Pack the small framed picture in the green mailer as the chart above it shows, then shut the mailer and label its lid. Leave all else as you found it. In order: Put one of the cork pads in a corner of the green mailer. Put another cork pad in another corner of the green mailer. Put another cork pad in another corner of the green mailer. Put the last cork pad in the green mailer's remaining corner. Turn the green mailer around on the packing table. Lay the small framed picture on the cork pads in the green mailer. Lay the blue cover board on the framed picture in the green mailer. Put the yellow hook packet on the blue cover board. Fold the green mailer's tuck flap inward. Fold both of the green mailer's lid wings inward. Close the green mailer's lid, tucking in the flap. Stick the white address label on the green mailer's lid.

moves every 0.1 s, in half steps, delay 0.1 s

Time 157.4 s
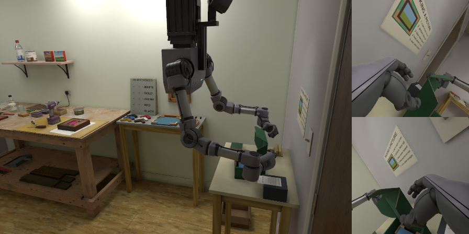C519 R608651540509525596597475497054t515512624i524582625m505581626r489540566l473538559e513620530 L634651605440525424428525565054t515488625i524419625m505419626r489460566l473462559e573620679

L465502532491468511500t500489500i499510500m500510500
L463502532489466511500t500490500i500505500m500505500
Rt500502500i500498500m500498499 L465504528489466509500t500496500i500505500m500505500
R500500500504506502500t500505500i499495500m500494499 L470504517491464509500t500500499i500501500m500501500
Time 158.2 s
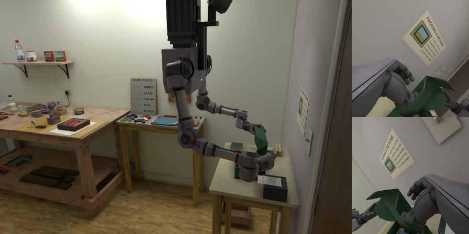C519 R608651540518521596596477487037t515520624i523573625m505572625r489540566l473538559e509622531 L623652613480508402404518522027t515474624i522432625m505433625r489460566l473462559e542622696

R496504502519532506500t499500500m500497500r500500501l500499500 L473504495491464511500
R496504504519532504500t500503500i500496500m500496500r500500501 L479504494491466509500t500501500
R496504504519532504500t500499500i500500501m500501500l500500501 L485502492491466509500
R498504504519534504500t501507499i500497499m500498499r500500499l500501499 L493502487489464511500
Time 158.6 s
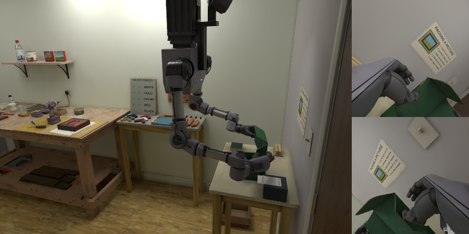C519 R608652540539509592591484463032t515523624i523570625m505569625r489540566l473537559e498624536 L619653612505501400401511495027t515474625i522432625m505432625r489460566l473462559e529622695

R496504502519534504500t501513498i499494499m500495499r500500497l500500498 L496502482489466511500
R498504504519534504500t501516496i499492498m500493498l500500497 L504500479491470509500
R499504506517532504500t500509498m500495499r500500497 L506500477495478507500t500498500i500502500m500501500
R498502504515526504500t499492503i500502501m500502502r500500502l500500502 L508500477496488504500t500495500i500505500m500505500
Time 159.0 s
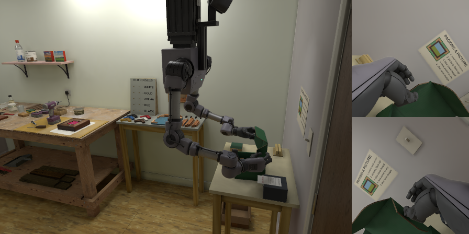C519 R608652540560499580580493440015t516535622i522565624m505565624r489540564l473537557e490626544 L619653609529495405404502471028t515475624i522432625m505432625r489460566l473462559e520623686

R498502502510518503500t499492504i500501502m500500503 L508498481t500495500i500505500
R500500500506510501500t500497502i500499501m500498501 L505498487t500495500i499505500m500505500
Rt500504500i500496500m500495500 Lt500496500i499505500m500505500
Rt500505500i499495500m500494500 L500500500t500496500i499506500m500505500
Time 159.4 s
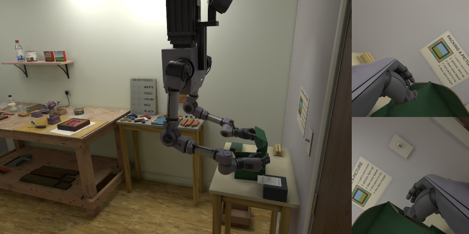C519 R609653540571495570570500429018t515531624i522564625m505564626r489540566l473537559e486626549 L620652605535495406406500465018t515469624i522437625m505437625r489460566l473462559e519624681

Rt500504500i500495500m500495500 Lt500496500i499506500m500505500
Rt500504500i500495500m500495500 Lt500496500i499506500m500505500
Rt500504500i499495500m500495500 Lt500496500i499506500m500505500
Rt500504500i500495500m500495500 Lt500495500i500505500m500505500
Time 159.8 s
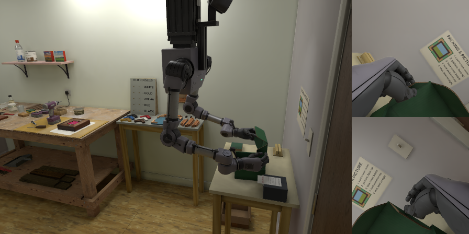C519 R608653540571495570570500429006t515536624i521558625m505557625r489540566l473537559e486626550 L620652605534495406406500466006t515464624i521444626m505443625r489460566l473462559e519624681

Rt500504500i499494500m500495500 Lt500495500i500502499m500505500
Rt500504500m500496500 Lt500496499i500504499m500501499
R500500500t500506498i500496498m500496498 L500500498t501490496i499507497m500504497r500500498l500500498
Rt501513495i499492497m500493497r500500497l500500498 Lt502484493i499510496m500507495r500500497
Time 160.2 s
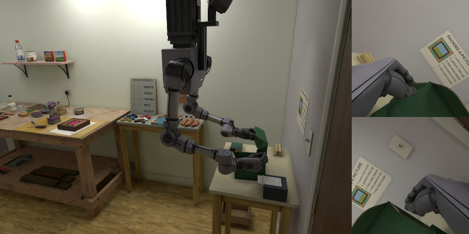C519 R608653540571495570570500429000t515541625i521553626m505551626r489540566l473537559e486626550 L620652605534495406406500466001t515462625i521447626m505447626r489460566l473462559e519624681

Rt501513495m500494497 Lt502483493i499510496r500500497l500500497
Rt501504499i500497499m500499500r500500497l500500497 Li499510496m500507496r500500497
Rr500500497 Lm500507497r500500497l500500498
Rl500500498 Lr500500497l500500498
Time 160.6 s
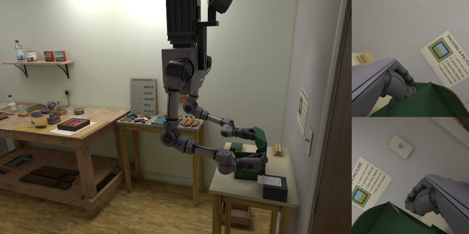C519 R608653540571495570570500429000t515542624i521552626m505549625r489540563l473537557e486626550 L620652605534495406406500466000t515461624i521448626m505447624r489460562l473462556e519624681

R502500496498498498500t500501500i500499500m500502500 L500500498t501492497i500505498m500504498r500500499l500500499
R505500489496494498500t500488501i501512502m500514502r500500502l500500501 L498502496t500499500i500500501m500500499r500500502l500500501
R508500485494486499500t500475501i502521501m500526502r500500505l500500503 Lt500501500i500499500m500499500
R509498487492478497500t500473500i502523500m500525500r500500505l500500504 L498500500502504498500m500499500
